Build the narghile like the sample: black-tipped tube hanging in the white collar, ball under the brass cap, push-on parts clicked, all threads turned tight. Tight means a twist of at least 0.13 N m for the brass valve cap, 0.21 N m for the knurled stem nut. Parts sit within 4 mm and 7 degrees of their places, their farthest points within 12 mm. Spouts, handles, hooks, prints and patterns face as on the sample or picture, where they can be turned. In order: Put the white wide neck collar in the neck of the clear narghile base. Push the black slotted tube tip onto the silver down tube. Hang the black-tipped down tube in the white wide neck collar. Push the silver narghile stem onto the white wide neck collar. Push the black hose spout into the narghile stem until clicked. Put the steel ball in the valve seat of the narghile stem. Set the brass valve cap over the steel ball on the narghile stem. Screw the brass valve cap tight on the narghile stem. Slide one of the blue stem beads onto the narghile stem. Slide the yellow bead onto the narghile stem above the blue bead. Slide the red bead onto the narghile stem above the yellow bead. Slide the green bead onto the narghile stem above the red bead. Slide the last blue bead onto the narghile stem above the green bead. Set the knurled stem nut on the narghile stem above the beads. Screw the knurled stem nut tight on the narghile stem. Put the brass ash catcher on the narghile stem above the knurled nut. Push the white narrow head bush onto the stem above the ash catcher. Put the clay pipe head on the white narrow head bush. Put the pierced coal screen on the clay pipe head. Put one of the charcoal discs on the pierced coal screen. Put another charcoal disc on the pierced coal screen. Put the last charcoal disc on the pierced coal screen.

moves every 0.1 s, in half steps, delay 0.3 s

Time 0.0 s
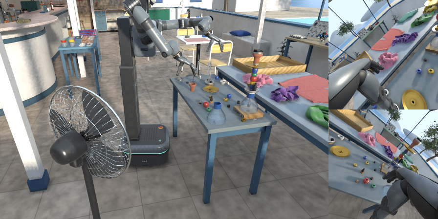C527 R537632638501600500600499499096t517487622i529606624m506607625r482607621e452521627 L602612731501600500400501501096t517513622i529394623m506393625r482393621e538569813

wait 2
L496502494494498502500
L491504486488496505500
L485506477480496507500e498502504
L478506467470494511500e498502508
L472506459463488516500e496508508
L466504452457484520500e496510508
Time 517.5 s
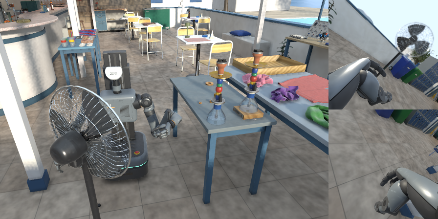C527 R316787574519597517429526435029t516515623i526577625m506544575r487540566e306760668 L480715576406517470470500595028t516484624i526423625m506457575r487460567e481771669

hold
hold
hold
Re484488501
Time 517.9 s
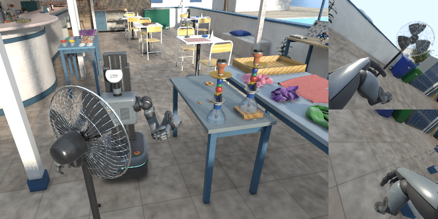C527 R316790574519597517429526435029t516515623i526577625m506544575r487540566e306764668 L480718576406517470470500595028t516484624i526423625m506457575r487460567e481775667

Re456464502
Re438444501
Re434434497
Re438428495
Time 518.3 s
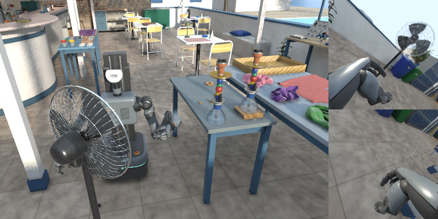C527 R316790574519597517429526435029t516515623i526577625m506544575r487540566e305763668 L480718576406517470470500595028t516484624i526423625m506457575r487460567e481775667

Re444424491
Re449422488
Re455418484
Re461414480
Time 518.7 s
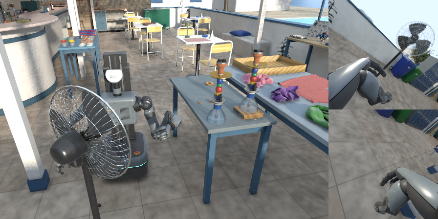C527 R316790574519597517429525435029t516515623i526577625m506544575r487540566e291749667 L480718576406517470470500595028t516484624i526423625m506457575r487460567e481775668

Re469412475
R500500500e475412475
Re483410471
Re489408470
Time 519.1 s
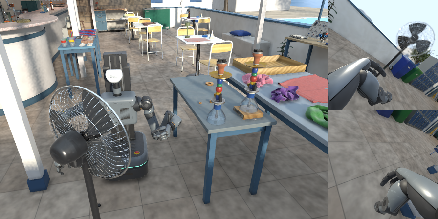C527 R316790574519597517429526435029t516515623i526577625m506544575r487540566e281731663 L480718576406517470470500595028t516484624i526423625m506457575r487460567e481775668

Re497412468
Re504416464
R500500500e510422463
Re511434471
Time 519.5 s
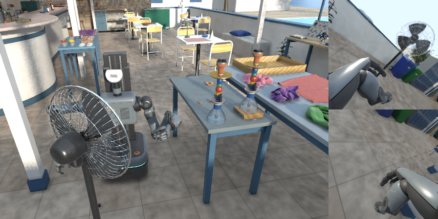C527 R316790574519597517429526435029t516515623i526577625m506544575r487540566e277711657 L480718576406517470470500595028t516484624i526423625m506457575r487460567e481775668

Re511454477
Re507468486
Re506478490
Re506484490
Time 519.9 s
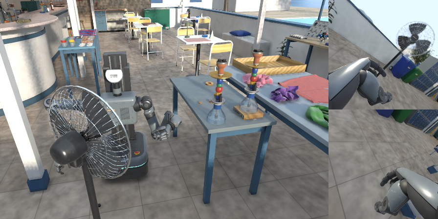C527 R316790574519597517429526435029t516515623i526577625m506544575r487540566e278695650 L480718576406517470470500595028t516484624i526423625m506457575r487460567e481775667

hold
Re504490494
R500500502
hold
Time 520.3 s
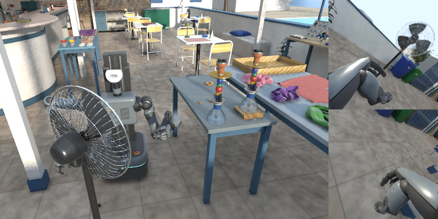C527 R316790574519597517429526435029t516515623i526577625m506544575r487540566e280689647 L480718576406517470470500595028t516484624i526423625m506457575r487460567e481775668

R508512502500498500500e498510494
R520526497498496502500e495530484
R536548494494492502500e493558478
R550570496492490502500e493588476
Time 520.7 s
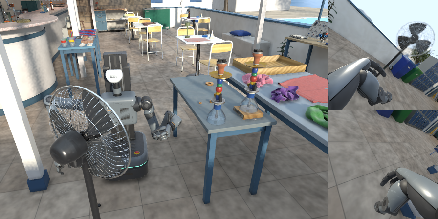C527 R316790574519597517429525435029t516515623i526577625m506544575r487540566e280688646 L480718576406517470470500595028t516484624i526423625m506457575r487460567e481775667

R558584495490488502500e499612478 Le500500498
R564588493488486503500e509616480
R566590493488486505500
R566588493488486505500
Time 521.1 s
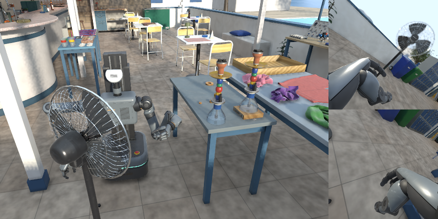C527 R324802573516598514433521429029t516515623i526577625m506544575r487540566e279700642 L480718576406517470470500595028t516484624i526423625m506457575r487460567e481775668

R564590495488486503500
R564590493486486503500
R564590493486486503500
R564590493488486503500e555580485
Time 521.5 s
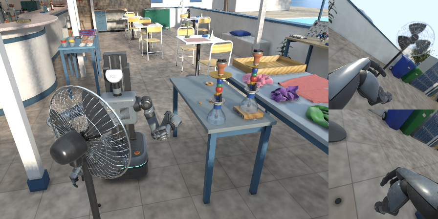C527 R339822571512599508440513421029t516515623i526577625m506544575r487540566e283725637 L480718576406517470470500595028t516484624i526423625m506457575r487460567e481775667

R560588493490488502500e557570485
R554584494490490502500e560564489
R544576496492492502500
R536568496
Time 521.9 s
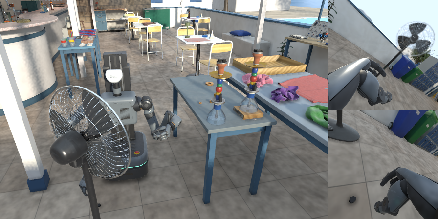C527 R353842569509600500449505414029t516515623i526577625m506544575r487540566e294745634 L480718576406517470470500595028t516484624i526423625m506457575r487460567e481775667

R526554497498498500500
R516538497e528514489
R506520498e513502485
R502506500
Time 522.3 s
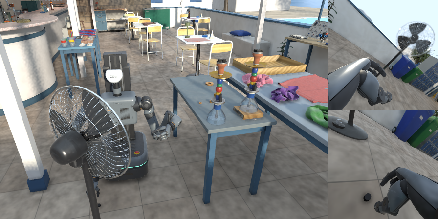C527 R361857568508600497453500412029t516515623i526577625m506544575r487540566e307758633 L480718576406517470470500595028t516484624i526423625m506457575r487460567e481775667

hold
hold
hold
R504514496t501505500i500496500
R508528492i500495500
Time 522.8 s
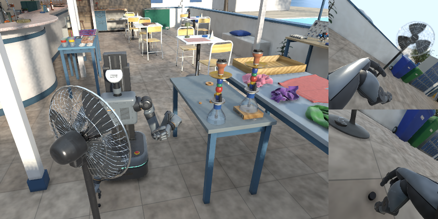C527 R364862567508600496454500411029t516515623i526577625m506544575r487540566e311760631 L480718576406517470470500595028t516484624i526423625m506457575r487460567e481775667

R510534494t501502500i500499500
R508532496t501505499i500496499m500500499r500500499
R506528498t500501500i500498500m500500501r500500501e524508493
R502522498t500504500i500496500e518502489
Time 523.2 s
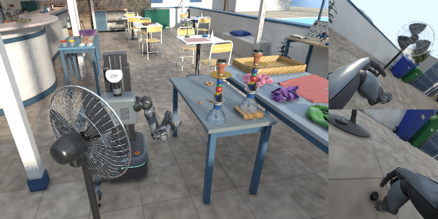C527 R365866566508600496454500411023t517519623i526573625m506544575r487540566e314762630 L480718576406517470470500595028t516484624i526423625m506457575r487460567e481775667

R500512498t500501500m500499500r500501500e510500494
R500504500i500499500m500499500r500501500e502500498
Rt500501500i500498500m500500499
Rt500505500i500495499m500500498r500500498
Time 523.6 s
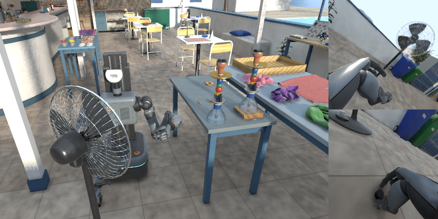C527 R366871566508600496454500411020t517521623i526571625m506544575r487540567e319764629 L480718576406517470470500595028t516484624i526423625m506457575r487460567e481775667

Rt500499500i500499500m500501500r500499500
R498502500t500504499i500496499m500500499r500499499
Rt499501501i500500501m500500501r500500501
R500502500t500503501i500497501m500500501r500500501
Rt500502501i500497501
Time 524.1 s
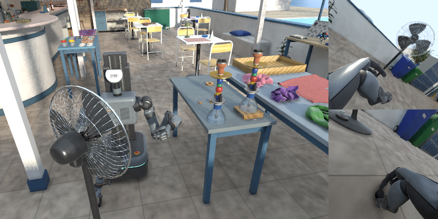C527 R366872566508600496454500411014t517525623i525567624m506544574r487541566e319764629 L480718576406517470470500595028t516484624i526423625m506457575r487460567e481775667

Rt500505500i500495500
Rt500506500i500493500
Rt500502499i500497499
Rt501505499i500494498m500500499r500500499
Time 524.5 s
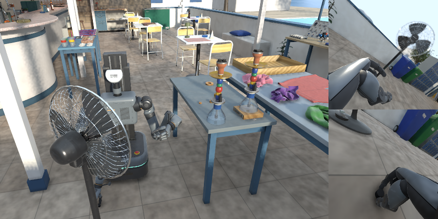C527 R365872566508600496454500411012t517526624i525565625m506544575r487540567e320764629 L480718576406517470470500595028t516484624i526423625m506457575r487460567e481775667

Rt501507498i499493497m500500497r500500497
Rt501509498i499492498
Rm500500497r500500497
Rm500500497r500500497
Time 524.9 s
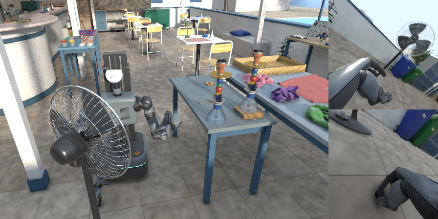C527 R365872565508600496454500411009t517527624i525563625m506544575r487540567e320764629 L480718576406517470470500595028t516484624i526423625m506457575r487460567e481775667

Rm500500497r500500497
hold
R500498500t502507498m500500497r500500497
R500490500
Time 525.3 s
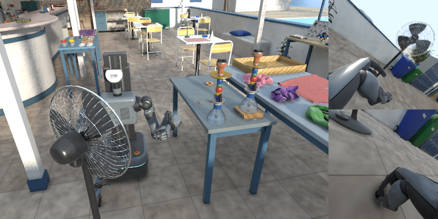C527 R365872566508600496454500411008t516528624i525562625m506544571r487540563e320764629 L480718576406517470470500595028t516484624i526423625m506457575r487460567e481775667

R498480500
R498474500m500501498r500501499
R500470500500498500500
R496462496
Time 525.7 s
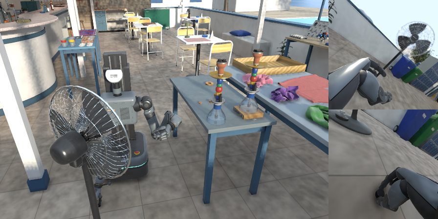C527 R366871566508600496454500411008t516528623i525562625m506544568r487540560e319764629 L480718576406517470470500595028t516484624i526423625m506457575r487460567e481775667

R494452494500496500500m500500499r500501499
R490434490500494500500e457462488
R487418487500494500500e449450486
R485410487500492500500e448446490
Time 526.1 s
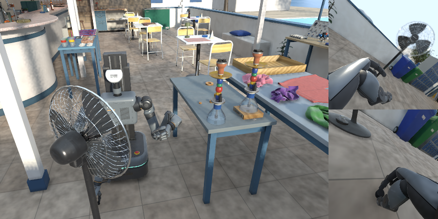C527 R365864565508600496454500411009t516528623i525562625m506545566r487541559e314761629 L480718576406517470470500595028t516484624i526423625m506457575r487460567e481775667

R485408487500492500500e450444494
R483408485500492500500e454442494
R485408485502492500500e458442496
R485408485502492500500e462442498
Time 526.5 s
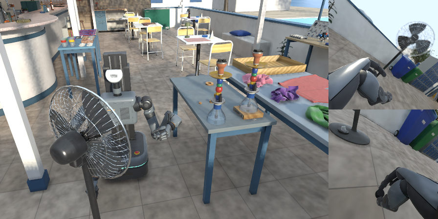C527 R362848563508600496459500409009t516528623i525562625m506545565r487542558e303751627 L480718576406517470470500595028t516484624i526423625m506457575r487460567e481775667

R485408487500492500500e464436498
R485408487500492500500
R485410487500492500500
R483408485500492500500
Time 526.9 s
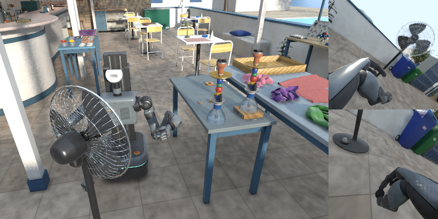C527 R359827560508600497464500407009t516528623i525562625m506545565r487542558e294738626 L480718576406517470470500595028t516484624i526423625m506457575r487460567e481775667

R483408487500492500500
R485408487502492500500t503507499i499492497
R485408485502492500500e482424509
R485408485500492500500e486424511
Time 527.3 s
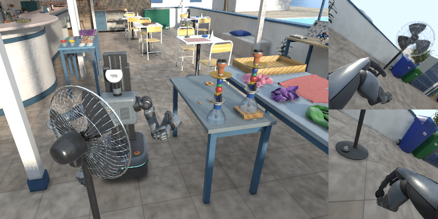C527 R355807557508600497470500405009t516528623i525562625m506545565r487542558e287724627 L480718576406517470470500595028t516484624i526423625m506457575r487460567e481775667

R485410487500492500500
R485416489500492500500
R485424489500494500500
R490444490500496500500
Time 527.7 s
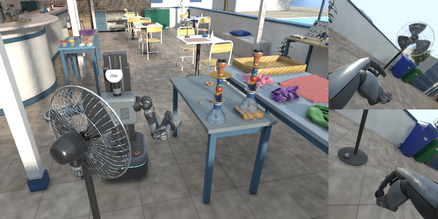C527 R352786555509600498476500403009t517527624i525562625m506545565r487542558e283708629 L480718576406517470470500595028t516484624i526423625m506457575r487460567e481775668

R494464494500496500500
R498484496
R500494498
hold
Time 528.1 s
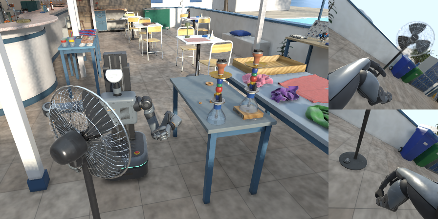C527 R349770553509600498481500402009t517527624i525562625m506545565r487542558e282697634 L480718576406517470470500595028t516484624i526423625m506457575r487460567e481775668

hold
R500498500 L500498500
R500494500 L500494500
R500488500e500486498 L500488500e502488502
R500482500e500478498 L500480500e500478504
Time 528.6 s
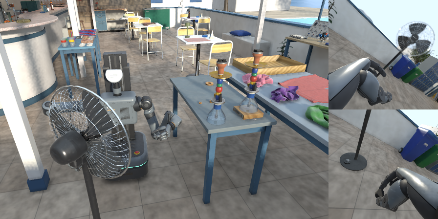C527 R349768552509600498482500402009t517527624i525562625m506545565r487542558e282695634 L480718576406517470470500595028t516484624i526423625m506457575r487460567e481775668

R500474500e500472498 L500474502e498472502
R500470500e500468500 L500470500e498468500
R500462500e500462500 L500464500e500462500
R500456500e500460500 L500458500e502460500
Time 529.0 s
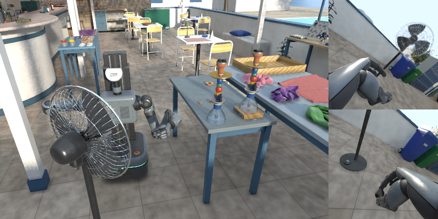C527 R349764552509600498482500402009t517527624i525562625m506545565r487542558e282692634 L480714576406517470470500595028t516484624i526423625m506457575r487460567e481772668

R500452500e500456502 L500452500e504458496
R500450500t500508498i499493498e500454502 L500448500e506456494
R500452500e500456500 L500452500e504456498
R500454500e500456500 L500456500e502458500
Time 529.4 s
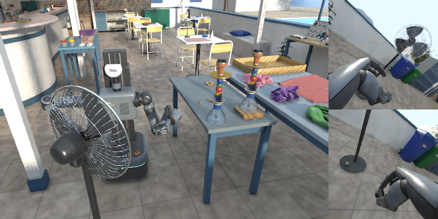C527 R349756552509600498482500402009t517527624i525562625m506545565r487542558e282684634 L480706576406517470470500595028t516484624i526423625m506457575r487460567e482764667

R500460502e500458500 L500460500e500460500
R500464500e500462500 L500462500e498462500
R500462500e500464498 L500462500e498462500
R500458500e500460500 L500460500e500460500
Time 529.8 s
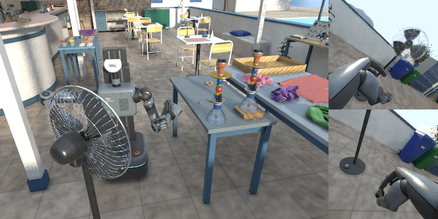C527 R349745552509600498482500402009t516528623i525562625m506545565r487542558e282674635 L480695576406517470470500595028t516484624i526423625m506457575r487460567e482755667

R500460500e500460500 L500460502e500460500
R500464500e500462498 L500462502e498462502
R500460500t503508499e500460500 L500460500e500460500
R500458500e500460500 L500460500e500460500
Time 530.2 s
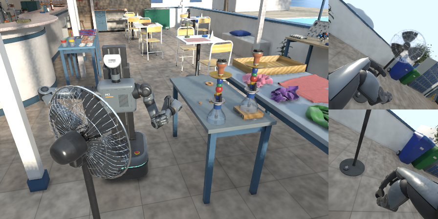C527 R349736552509600498482500402009t516528623i525562625m506545565r487542558e282666635 L480687576406517470470500595028t516484624i526423625m506457575r487460567e482746667

R500460500e500462500 L500460500e500460500
R500462500e500462498 L500462500e498460500
R500458500e500458500 L500458500e500458500
R500458500e500458500 L500458500e500458500
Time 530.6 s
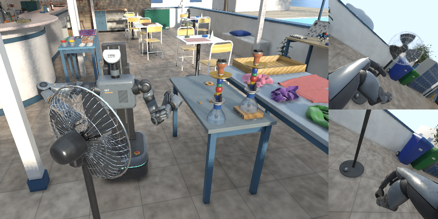C527 R349728552509600498482500402009t517528624i525562625m506545565r487542558e282657635 L480678576406517470470500595028t516484624i526423625m506457575r487460567e482737667

R500460500e500460500 L500460500e500460500
R500462502e500460500 L500462500e500460500
R500462500e500460500 L500462500e500460500
R500460500e500460498 L500460500e500460500
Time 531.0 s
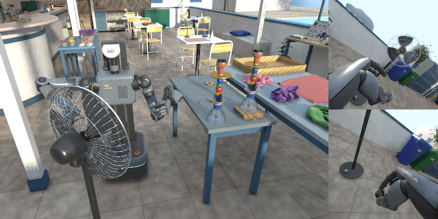C527 R349719552509600498482500402009t517528624i525562625m506545565r487542558e282648635 L480669576406517470470500595028t516484624i526423625m506457575r487460567e482728667

R500458500e500460500 L500458500e500460500
R500458500e500460500 L500458500e500460500
R500460500e500460500 L500460500e500460500
R500458500e500460500 L500460500e500460500
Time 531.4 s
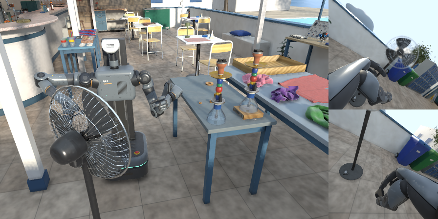C527 R349710552509600498482500402009t517528624i525562625m506545565r487542558e282639635 L480660576406517470470500595028t516484624i526423625m506457575r487460567e482719667

R500460500e500460500 L500460500e500460500
R500460502e500460500 L500458500e500460500
R500462500e500460498 L500462500e498460502
R500460500e500460498 L500462500e498460502
